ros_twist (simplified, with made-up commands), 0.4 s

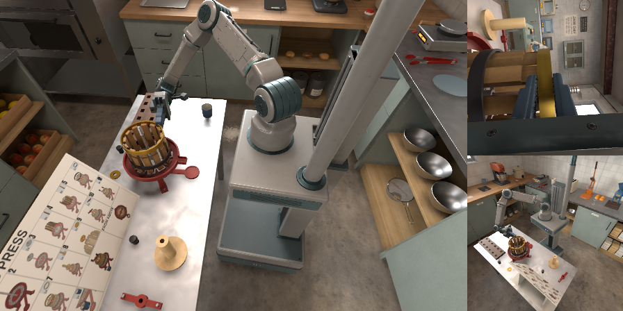R 472 -4 212, -24 97 0, 0 0 100, 18. Base. Camera 101 567 840, 9 -60 -80, -99 -17 1

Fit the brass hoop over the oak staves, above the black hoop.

twist: {linear: {x: 0.000, y: 0.000, z: -0.022}, angular: {x: 0.00, y: 0.00, z: 0.01}}
gripper: {position: 0.000}
cmd_vel: {linear: {x: 0.000, y: 0.000}, angular: {z: 0.000}}
